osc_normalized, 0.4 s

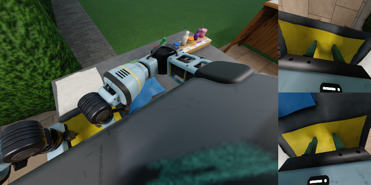R 318 28 818, -1 1 -100, -100 0 1, 50. L 330 202 818, 1 0 -100, 100 -1 1, 50. Base. Head -31 61. Camera 174 -34 1283, 42 -25 -87, -52 -85 0

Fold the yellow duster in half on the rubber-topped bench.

[-0.001, 0.000, -0.029, 0.000, 0.000, 0.000, 0.08, 0.001, 0.000, -0.028, 0.000, 0.000, 0.000, 0.10, 0.000, 0.000, 0.000, 0.000, 0.000]
